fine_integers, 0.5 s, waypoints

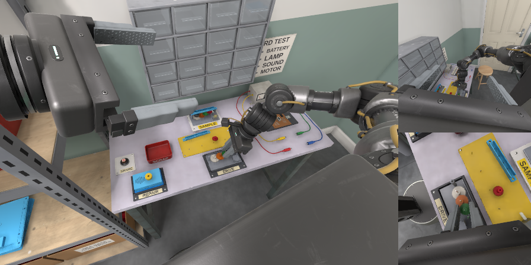R 424 -311 34, 16 41 -90, 93 -37 0, 22. L 321 -92 525, 11 -95 -30, -96 -3 -27, 110. Camera 117 -35 661, 55 -29 -78, -46 -89 0
42368,-31116,3397,-23416,-15947,-5435,2212,32119,-9181,52529,13640,-16152,12967,11000

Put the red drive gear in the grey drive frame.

42507,-31146,5688,-23458,-15897,-5451,2212,32115,-9176,52534,13638,-16151,12971,11000
